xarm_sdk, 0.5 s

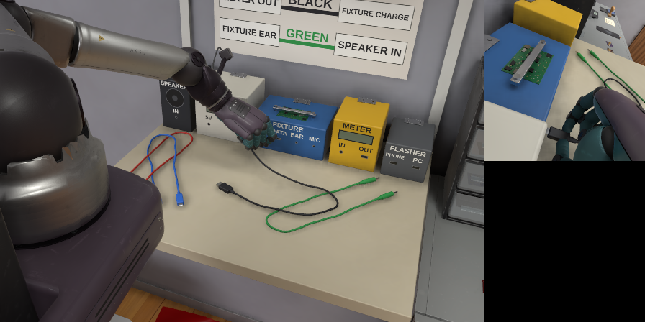R 619 -92 27, 29 -10 -95, -20 -98 4, 3, tips 18 34 106, 18 58 108, 7 45 62, -10 43 56, -22 42 51. Base. Camera -256 -306 579, 80 23 -55, 28 -96 1
arm.set_servo_cartesian([618.7, -91.9, 26.6, 177.7, -17.6, -10.9])
arm.set_gripper_position(22)
arm.move_thumb(18.0, 33.9, 106.0)
arm.move_index(18.3, 57.8, 108.1)
arm.move_middle(6.6, 45.0, 62.4)
arm.move_ring(-10.0, 43.1, 55.7)
arm.move_little(-21.9, 41.6, 50.9)
base.move(0.0, 0.0, 0.0)

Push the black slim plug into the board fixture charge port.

arm.set_servo_cartesian([625.8, -92.4, 26.2, 177.6, -17.6, -11.7])
arm.set_gripper_position(0)
arm.move_thumb(18.3, 39.8, 103.1)
arm.move_index(19.8, 49.8, 103.7)
arm.move_middle(6.7, 44.3, 63.1)
arm.move_ring(-10.2, 43.4, 55.5)
arm.move_little(-21.5, 41.6, 50.9)
